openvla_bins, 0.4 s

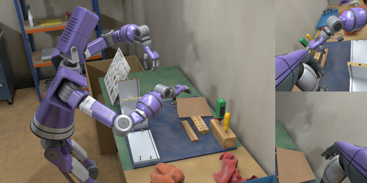R 255 42 1836, 38 63 68, 58 -73 35, 96, tips 15 -12 123, 21 106 124, 4 106 125, -12 107 121. L 69 -137 1876, -14 84 53, -77 -43 48, 24, tips 15 -27 124, 21 -66 125, 4 -67 125, -12 -67 121. Base. Camera 1999, -6 -87 -49

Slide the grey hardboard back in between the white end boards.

151 121 195 142 125 99 254 128 128 128 128 128 128 128 128 128 128 128 128 143 144 146 144 166 170 64 128 128 129 128 128 128 128 128 128 128 128 128 128 128 128
